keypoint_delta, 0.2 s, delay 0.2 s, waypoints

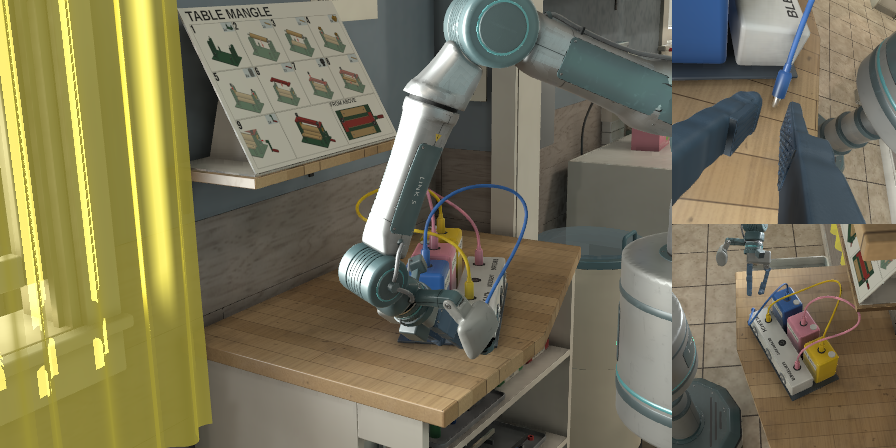R 176 545 1350, 55 62 56, 76 -11 -63, 21. Base. Camera 596, -1 25 97, 100 4 0

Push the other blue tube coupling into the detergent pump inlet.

R501504504510499494501500497 B500500500
